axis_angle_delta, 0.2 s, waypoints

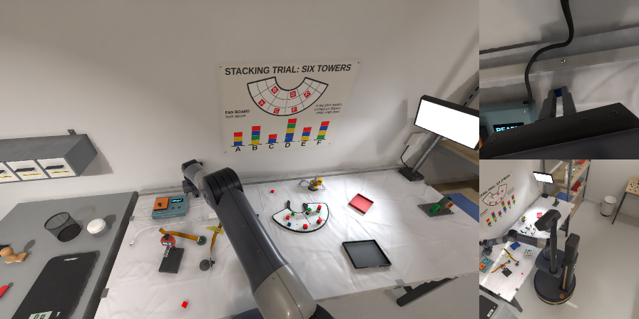R 701 273 16, 21 4 -98, 15 -99 0, 14. Base. Head -8 38. Camera 27 143 758, 78 -11 -62, -14 -99 0

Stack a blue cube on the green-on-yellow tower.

position: -0.1 -0.2 1.0; rotation: 0.58 -0.82 -0.03 0.1; gripper: 0.0
base: 0.0 0.0 0.0
